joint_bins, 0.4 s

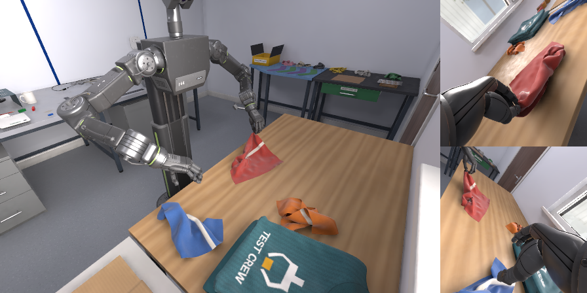R joints 4 69 -9 97 105 -54 -53, 469 -368 963, 11 13 -98, 63 76 17, 60, tips 12 3 104, 18 75 105, 3 75 105, -11 76 102, -22 74 92. L joints 0 60 -40 130 14 -48 41, 383 187 867, 11 -4 -99, -91 40 -12, 0, tips 14 -37 102, 17 -49 105, 4 -47 103, -10 -44 103, -23 -46 92. Torso joints 791. Base. Camera 886 -680 1412, -55 63 -54, 76 64 -3

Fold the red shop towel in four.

128 128 128 128 128 128 128 188 128 128 128 128 128 128 128 128 128 128 128 128 128 128 128 118 136 118 130 122 132 131 0 128 128 128 128 128 128 128 128 128 128 128 128 128 128 128 128 128 128 128
